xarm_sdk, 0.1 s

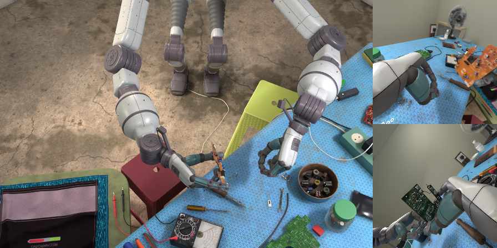R 1059 116 134, -12 99 -3, 98 12 13, 69, tips 21 -5 154, 21 119 155, 8 49 133. L 1013 249 94, 10 -65 -75, -99 -16 0, 0, tips 25 -47 133, 28 -66 135, 9 -54 85. Camera 1746 44 1397, -56 -3 -83, -6 100 0
right.set_servo_cartesian([1058.5, 116.0, 134.0, 102.1, -82.2, 174.9])
right.set_gripper_position(494)
right.move_thumb(20.6, -5.4, 153.7)
right.move_index(21.2, 119.3, 155.0)
right.move_middle(7.6, 49.1, 133.2)
left.set_servo_cartesian([1012.9, 249.1, 93.9, 179.7, -41.3, -80.4])
left.set_gripper_position(0)
left.move_thumb(24.6, -46.8, 132.8)
left.move_index(27.7, -66.1, 135.1)
left.move_middle(8.9, -54.3, 85.4)

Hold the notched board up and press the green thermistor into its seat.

right.set_servo_cartesian([1045.4, 128.5, 128.6, 99.8, -82.9, 179.9])
right.set_gripper_position(386)
right.move_thumb(22.1, 28.0, 155.8)
right.move_index(23.3, 85.6, 156.9)
right.move_middle(7.5, 48.8, 132.4)
left.set_servo_cartesian([999.6, 240.2, 121.9, 179.3, -37.0, -77.6])
left.move_thumb(24.6, -48.8, 131.5)
left.move_index(27.6, -64.5, 134.2)
left.move_middle(8.9, -54.2, 85.3)
